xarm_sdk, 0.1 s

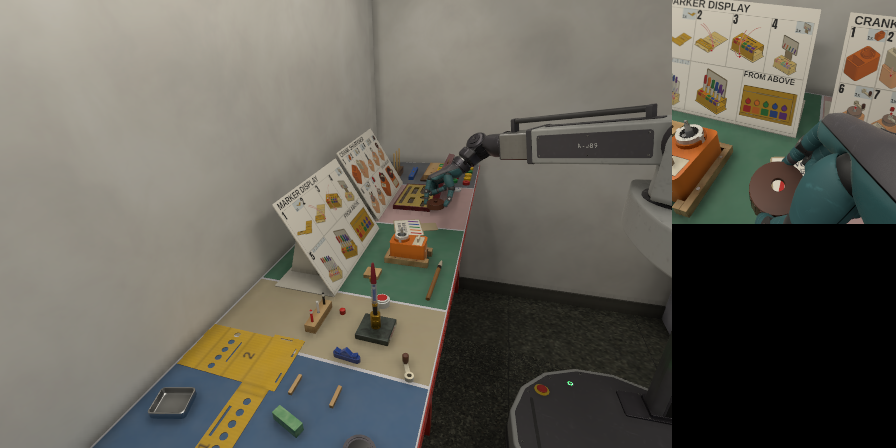R 585 -261 924, 9 53 -84, 99 -15 1, 26, tips 15 14 122, 15 78 123, 7 32 70, -8 29 65, -17 31 56. Base. Camera 506 902 1413, 32 -84 -43, -95 -31 -9
arm.set_servo_cartesian([585.4, -261.0, 923.8, 179.6, -32.5, 81.4])
arm.set_gripper_position(241)
arm.move_thumb(15.3, 13.8, 122.1)
arm.move_index(14.6, 78.1, 123.0)
arm.move_middle(7.0, 32.3, 69.6)
arm.move_ring(-7.8, 28.7, 64.6)
arm.move_little(-16.8, 31.0, 56.3)
base.move(0.0, 0.0, 0.0)

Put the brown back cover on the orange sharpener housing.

arm.set_servo_cartesian([607.9, -214.9, 936.7, 179.3, -33.7, 100.9])
arm.set_gripper_position(100)
arm.move_thumb(16.2, 30.3, 119.0)
arm.move_index(16.5, 59.9, 121.2)
arm.move_middle(6.9, 31.9, 70.3)
arm.move_ring(-8.1, 28.6, 63.9)
arm.move_little(-16.5, 30.9, 56.8)
base.move(0.0, 0.1, 0.0)
